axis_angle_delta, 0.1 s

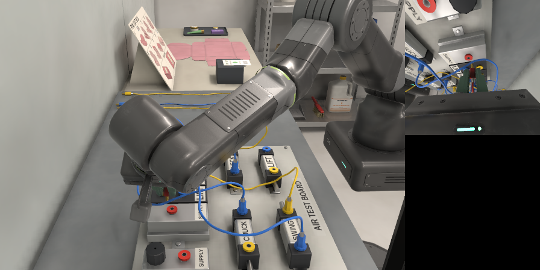R 624 333 116, -5 -56 -83, 99 -11 2, 12. Base. Camera 571 898 524, -2 -88 -47, -100 2 0

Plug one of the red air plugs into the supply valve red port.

position: -0.7 -0.1 -1.0; rotation: -0.36 0.93 -0.07 1.0; gripper: 0.0
base: 0.0 0.0 0.0
